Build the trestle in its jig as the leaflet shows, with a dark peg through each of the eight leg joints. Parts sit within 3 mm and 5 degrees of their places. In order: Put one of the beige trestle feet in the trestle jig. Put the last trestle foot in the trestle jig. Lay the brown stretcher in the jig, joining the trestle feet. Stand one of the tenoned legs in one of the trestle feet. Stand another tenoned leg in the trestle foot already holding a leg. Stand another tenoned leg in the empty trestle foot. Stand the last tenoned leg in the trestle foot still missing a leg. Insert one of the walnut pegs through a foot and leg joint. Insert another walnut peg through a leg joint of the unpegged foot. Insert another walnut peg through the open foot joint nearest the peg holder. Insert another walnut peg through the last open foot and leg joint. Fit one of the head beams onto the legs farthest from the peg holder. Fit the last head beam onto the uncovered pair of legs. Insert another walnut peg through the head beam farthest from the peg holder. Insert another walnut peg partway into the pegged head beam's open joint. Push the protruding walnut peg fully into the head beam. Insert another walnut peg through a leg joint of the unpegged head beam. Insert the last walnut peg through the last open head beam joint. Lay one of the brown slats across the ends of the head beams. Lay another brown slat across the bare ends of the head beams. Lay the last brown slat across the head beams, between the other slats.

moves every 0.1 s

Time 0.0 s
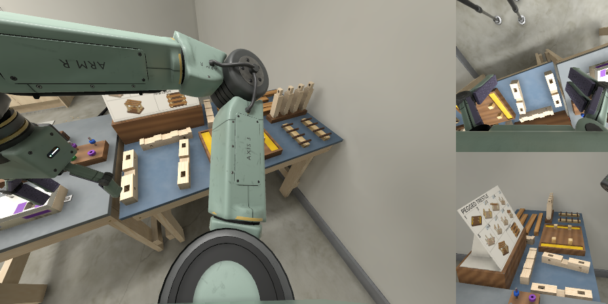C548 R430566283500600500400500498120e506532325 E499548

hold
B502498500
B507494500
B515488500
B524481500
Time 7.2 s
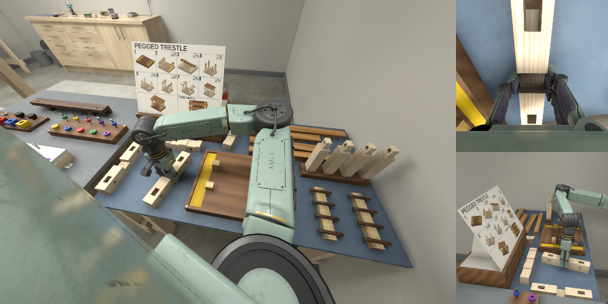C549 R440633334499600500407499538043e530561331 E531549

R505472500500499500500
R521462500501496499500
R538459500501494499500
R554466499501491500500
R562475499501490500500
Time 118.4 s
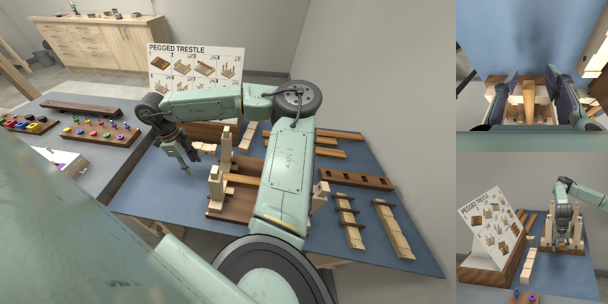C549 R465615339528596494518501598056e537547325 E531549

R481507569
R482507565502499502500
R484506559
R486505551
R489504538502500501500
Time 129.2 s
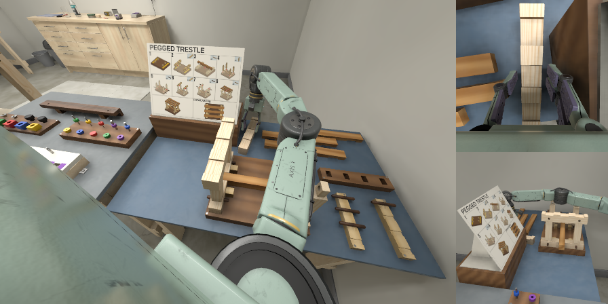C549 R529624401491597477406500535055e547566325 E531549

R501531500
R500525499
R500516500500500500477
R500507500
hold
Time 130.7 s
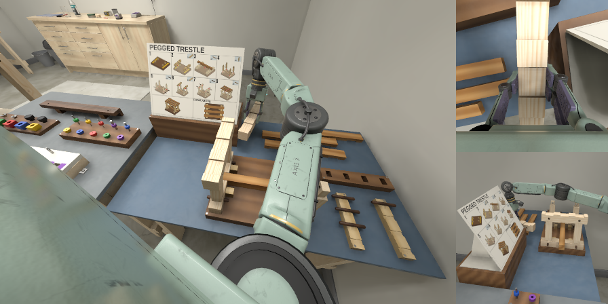C549 R530604399490597478409500541044e548559324 E531549

R502432489500514500500
R503433485499519500500
R504438480499525500500
R505443476499530500500
R505454473500533501500e532474469
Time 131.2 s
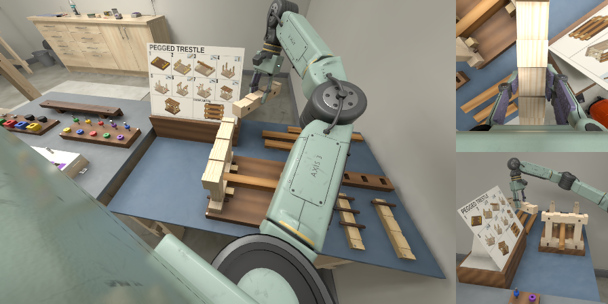C549 R531572389482597484434500575044e553543316 E531549

R505465473500535501500e534477465
R506476473499535501500e533481463
R506484473499534501500
R506489473499535501500
R505493473500535501500e530493460
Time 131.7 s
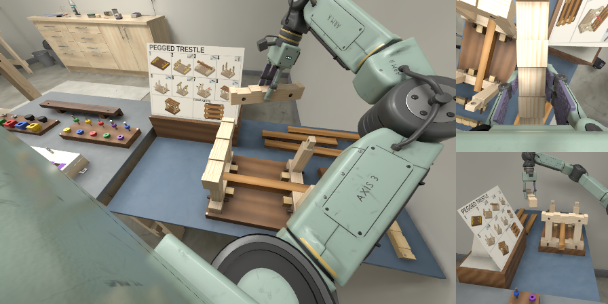C549 R534562376475597498491500600044e570533297 E531549

R505497474500534502500e530502462
R506501473500534502500e529509465
R507503474499534501500e526512467
R507503473499535501500e523510465
R506503474500534501500e519508468
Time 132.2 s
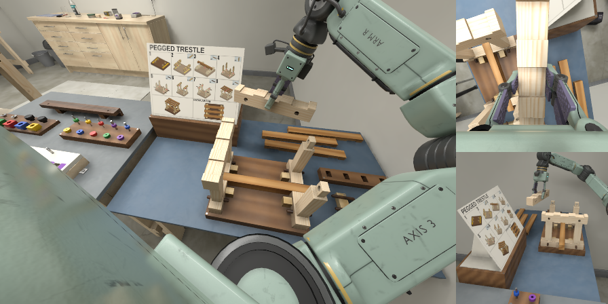C549 R537563362477596514550500586044e584536278 E531549

R506503473500534501500e516506467
R506504473500534500500e513506470
R507503474500534500500e510504471
R507504473500535501500e507499470
R506503473500534501500e506501474
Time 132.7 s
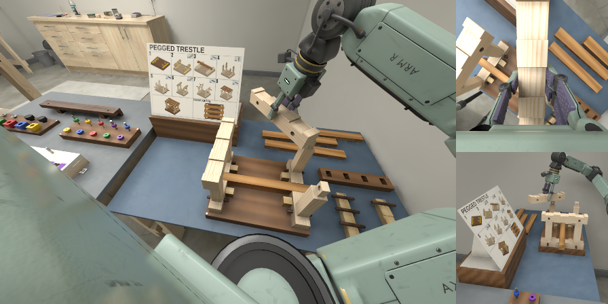C549 R541565348489596526591500540044e591538261 E531549

R506503473500534500500e503497474
R506503474500533500500e502498478
R506503476500531501500e502500483
R505503480499526501500e500496485
R504502485499519500500e497491487
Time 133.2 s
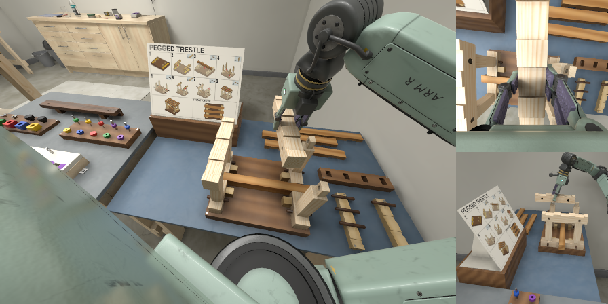C549 R543567336503596528599500488044e592538249 E531549

R502500490500512500500
R501500495500506500500
hold
hold
hold
B500499500
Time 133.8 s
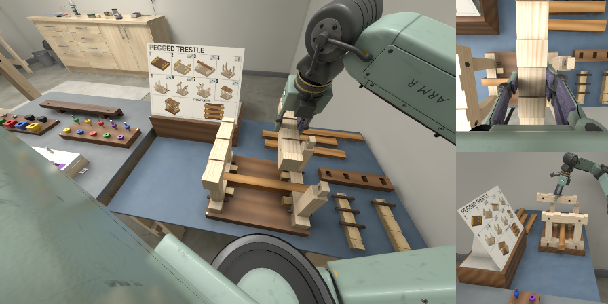C549 R544567334506596528598500480044e591536247 E531549

B499495500
B498487500
B496478500
B495470499
B494465499
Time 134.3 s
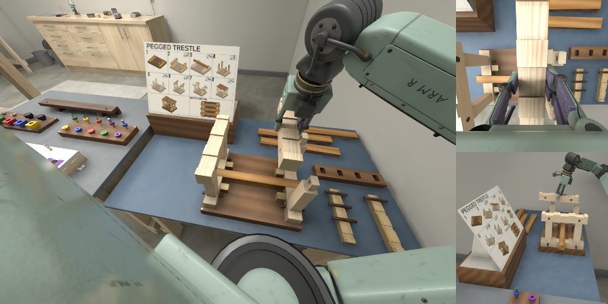C549 R544567334506596528598500480044e591536247 E531549

B494462499
B494463500
B494466500
B495471500
B496480499
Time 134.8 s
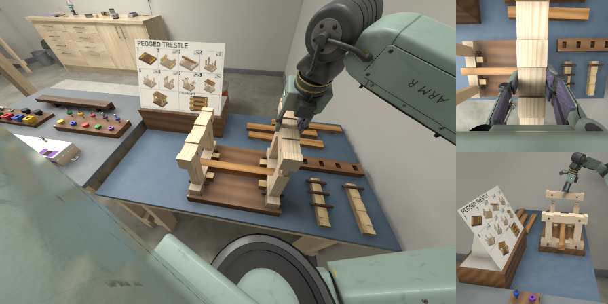C549 R544567334506596528598500481044e591536247 E531549

B498489500
hold
hold
hold
hold
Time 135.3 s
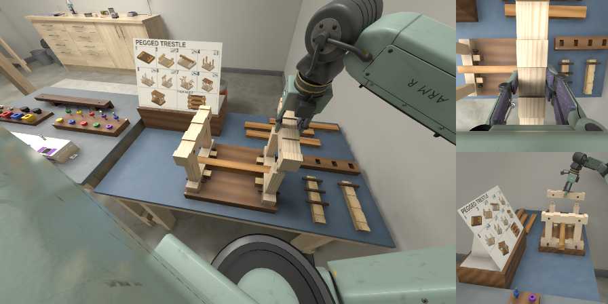C549 R544567334506596528598500481044e591536247 E531549

hold
R496497501500499500500
R493497502500498500500
R494506501
R498515500
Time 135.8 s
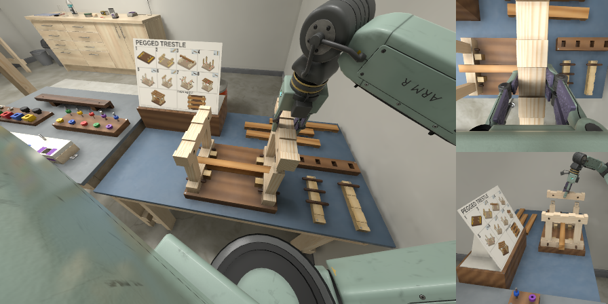C549 R542569334505596528598500482044e591535248 E531549

R500513500
hold
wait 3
R500500500
hold
R500502500
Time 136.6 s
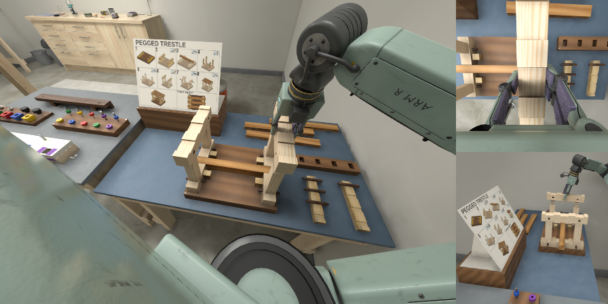C549 R542571334505596528598500482044e592537248 E531549

R500504500
R500506500
R500505500
R500503500
R500502500
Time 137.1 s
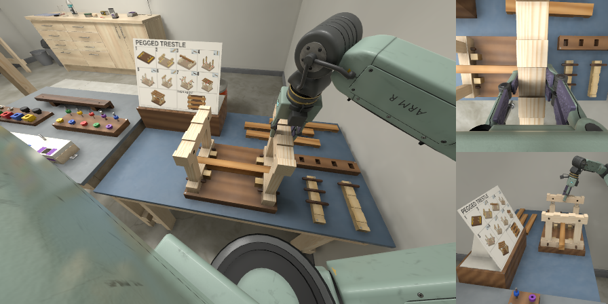C549 R542574335505596528598500482044e592537248 E531549

R500502500499500501500
R500503500
R500504500
R500505500
R500505500499500500500
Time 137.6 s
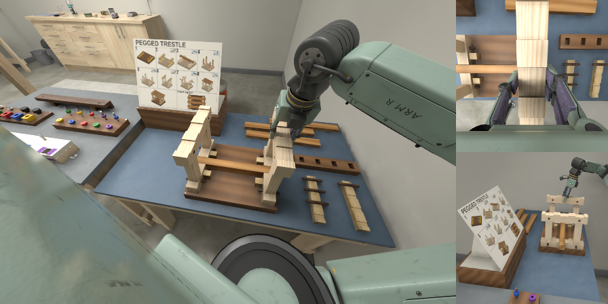C549 R542576335504596527598500482044e592539248 E531549

R500505500
R500505500
R500505500
R500505500
R500506500
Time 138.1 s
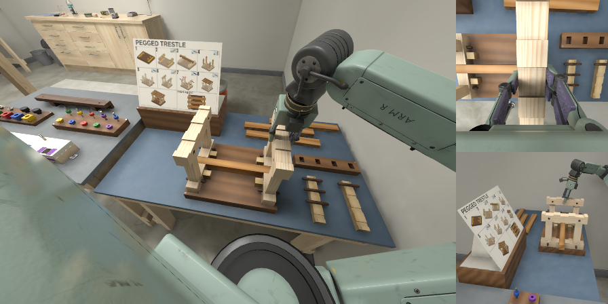C549 R542579335504596526598500482044e593539248 E531549

R500506500499500500500
R500505500
R500505500
R500504500
hold
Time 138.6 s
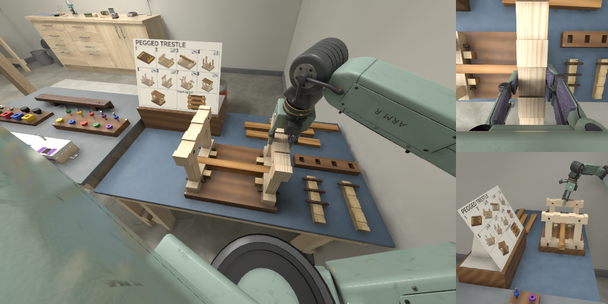C549 R542582335504597525598500482044e593540249 E531549

hold
R500500500500500500514
hold
hold
hold
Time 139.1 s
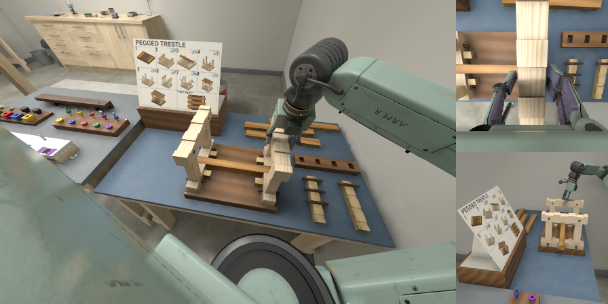C549 R542582335504597525598500482058e593540249 E531549

hold
hold
R500494500
R500484500
R500474500
R500469500
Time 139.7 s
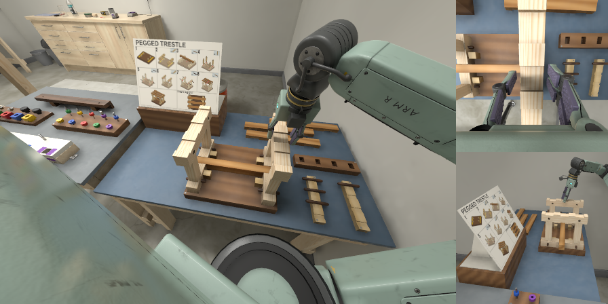C549 R542574335504597525598500482058e592538249 E531549

R506469499498496500500
R516474498496490501500
R529485497493482501476
R541500495491474500500
R549513494489469498500e509521499
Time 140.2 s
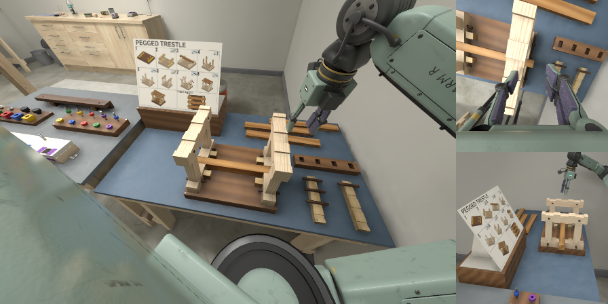C549 R556567333498599515599501512048e593540249 E531549

R553522493488467497500e505512495
R552526494489468496500e500500492
R553530494489467494500e499496492
R553532493490467492500e499497494
R554535493491467491500e502505496
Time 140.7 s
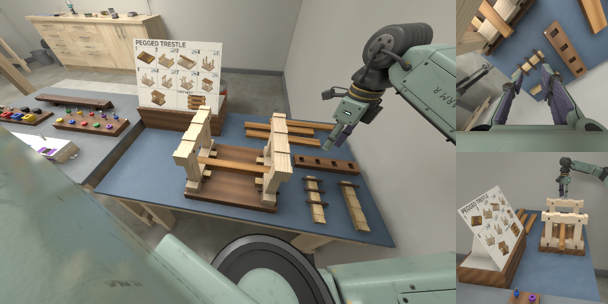C549 R583581330504600495576500565034e594543247 E531549

R554539494492467490500e504511495
R553542495493467490500e502504491
R551547495494469489500e502506488
R548551495496471489500
R538554496498476491500
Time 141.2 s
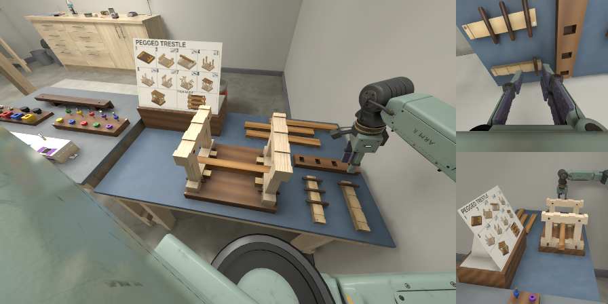C549 R609605327524597491531501595034e596548242 E531549

R528552498499482493500
R516542499500489495500
R507531500
R502519500
R500508500
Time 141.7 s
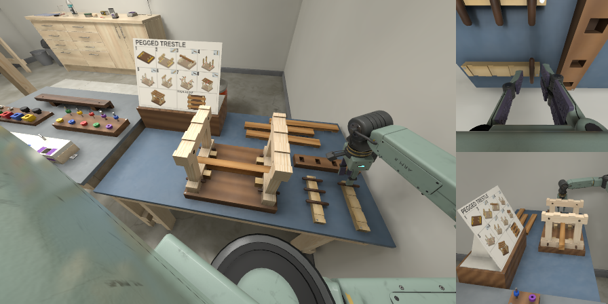C549 R615622326530595494518500598034e598557239 E531549

hold
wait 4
R499500501
hold
hold
hold
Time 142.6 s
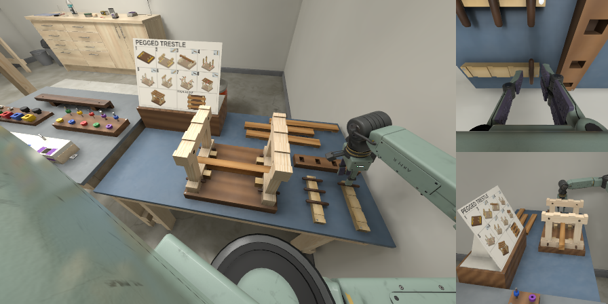C549 R615622327530595495518500598034e598557240 E531549

R500512500500499500490
R500524499
R500526499
R501519499500500500474
R500509500
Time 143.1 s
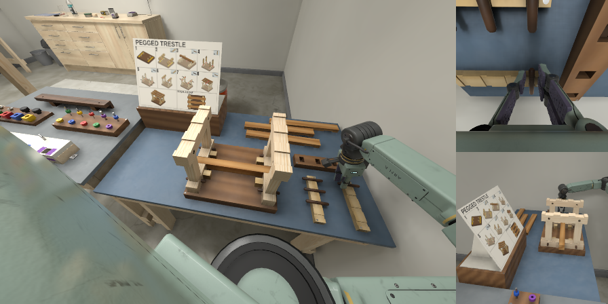C549 R615631326530595495517500598020e599562240 E531549

hold
hold
hold
hold
R500497500
